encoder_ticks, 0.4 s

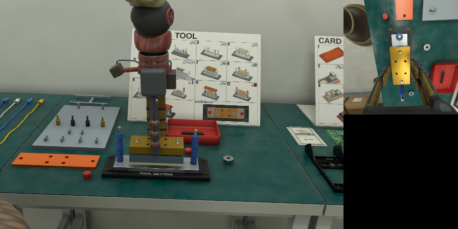R joints 13 20 38 88 -4 32 67, 581 -139 884, 3 -5 -100, 97 22 2, 55. Torso joints 258. Camera -103 -321 1246, 90 20 -39, 23 -97 4
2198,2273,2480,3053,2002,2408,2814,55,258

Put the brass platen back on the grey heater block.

2199,2274,2481,3053,2001,2405,2814,44,258
